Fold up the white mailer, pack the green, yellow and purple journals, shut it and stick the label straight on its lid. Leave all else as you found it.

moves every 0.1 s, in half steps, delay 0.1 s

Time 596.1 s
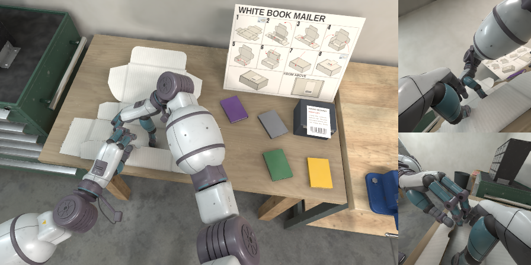C562 R448702350489594467402495519091t524502653i530612655m506614654e518664263 L447690339525564573480577439021t522459652i529419655m506418654e327687227

Rm499499501 L500510510t499508502
Lt499509502
L498508502t499510502
Rt498505500i500498500m500498500 L495498479t498511502
Rt498508500i500496500m500497500 L491492453t498511502
Rt497509500i500496500 L490498437t499507501e475498457
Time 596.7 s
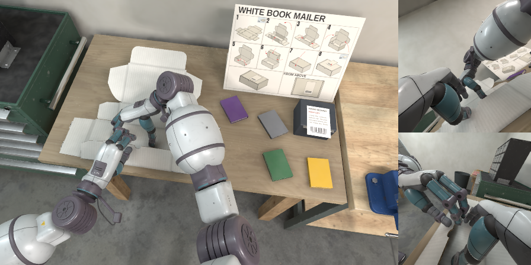C562 R448702350489594467402495519091t524502654i530612655m507614654e518664263 L446689337524564573480577439026t521465653i529419655m506418654e327687226

Rt497507500i500498500m499497501 L486508433t500506501i500498500m500498501e472496452
Rt497505500i500501500m499497501 L474508435t500507500i500494500m500495501e462490447
Rt497503501i500502500m499497501 L457498442498500500500t501505499i500491499m500491500
Ri500503500m499498501 L434478464490500500500t501505499i500490500m500490500
Rt497502501 L419464488482500501500t501506499i500489500m500489500e410434510
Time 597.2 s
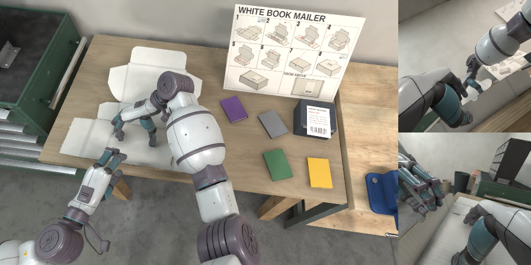C562 R448702350489594467402495519090t524503653i530610655m507615654e518664263 L438688318525565572480576438045t521476654i530412654m506411654e313682212

Rt497502500 L419462514472502500500t500508500i500489500m500489500e408418546
R501524496i500501500 L424468532464502501500t500510500i500489500m500489500e415410564
R504484497t497501500i500502500m499500501 L427472537462500502500t500511500i500489500m500489500e421404569
R507440503499502504500t497502500i500499500m499497501 L429470539462500502500t500511500i500489500m500489500e427398568
R517404516500506500500t499505500i500495500m500494500e525468516 L431474541462500502500t500511500i500489500m500489500e439396564
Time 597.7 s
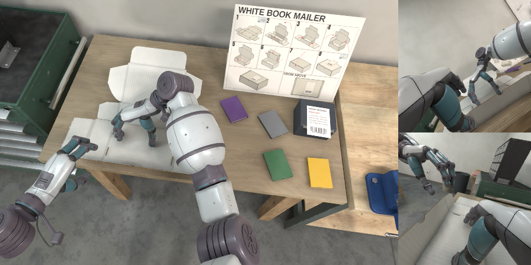C562 R448701350488593466402495519090t522503653i530612655m506614654e518665263 L419680321525581554479559422072t521488653i530396655m506396655e295664224

R530402524501514496500t500508500i500491500m500491500 L436478546462498504500t500509500i500491500m500491500e457406561
R547432531501524492500t500510500i500490500m500490500 L446492557463496508500e481430564
R561460539500532488500t500511500i500490500m500489500 L456506571464492514500e507460572
R567470544502536486500t500509500i500496500m500495500 L470516585466490517500
R567470544504536485500t500503500i500496500m500495500 L482524594469490521500
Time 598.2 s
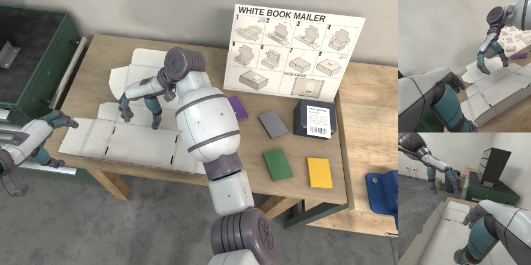C562 R458679357489595470406500535067t522514653i530601655m506601655e527657266 L403676334519595525479529407097t521500653i530383655m506384655e286643241

R567472542504534485500t500502500m500498500 L486538593471490521500
R563470543504534485500t500504499i500495499m500497499 L488554583477490520500
R559474544502534486500t501517497i500488498m500493498 L492580554486494514500
R555478544500536486500t499500500i500499500m500499500 L496596525493496507500t500502500i500498500m500498500
R549482545498536484500t500496501i500504501m500502501 L497592507e515528490
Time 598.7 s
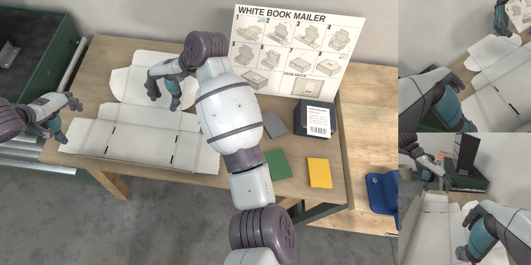C562 R477670371493597475426512566044t522527652i530590654m506593653e536648268 L399690356501600502484502401097t521500653i530383655m506383655e302649259

R543486546498534484500 L498578498e506520487
R536490549496534484500 L499562496
R534498551494534485500 L502550498
R530500552492534485500t500499500 L500536498
R527506555492534485500 L499536494t501498500
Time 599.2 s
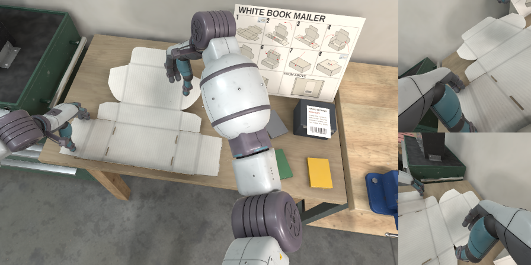C562 R487665382497596473450522584056t522520653i530597655m506597655e535641273 L399703357501600502485502401102t520505653i530381655m506383654e303652258

R523508557492534485500 Lt502497501
R521506558489534483500 Lm501499501
R519504558489534483500
R521508558492532485500 Lt503497501
R520532552494528487500
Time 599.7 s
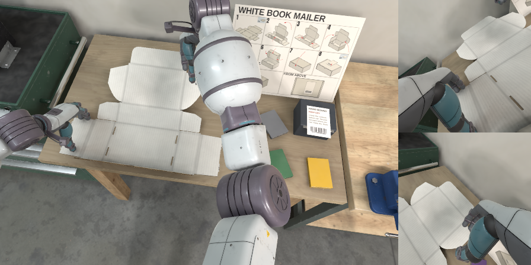C562 R495666397499593463486537592057t522519653i530597655m506597655e523626286 L399703356500600501485501401102t520504653i530381655m506382654e303652258

R515560544494524489500 Lt503497500m501498501
R506590529
R500594516501504496500 Lm501499502
R499564506 Lt503496501
Lt503496501
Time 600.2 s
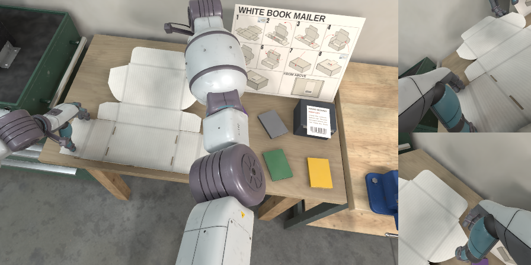C562 R498684404499591459502541591057t522519653i530597655m506597655e513625290 L399703356500600501485501401102t521504653i530381655m506382654e303652258

R499502506
hold
Lt504495502
hold
Lm500498501
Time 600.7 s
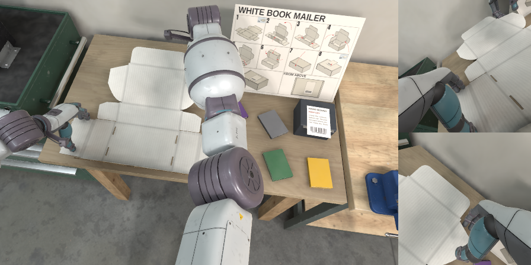C562 R498685404499592460502540592057t522519653i530597655m506597655e513625289 L399703356500600502485502401102t521504653i530381655m506382654e303652258

R499504506 Lt504495501
R499504508 Lt501497500i500502500m500500501
R499504508 Lt501493501i500504501m500502500
Lt501489501i500507501m500504500
Lt501490501i500505500m500503500
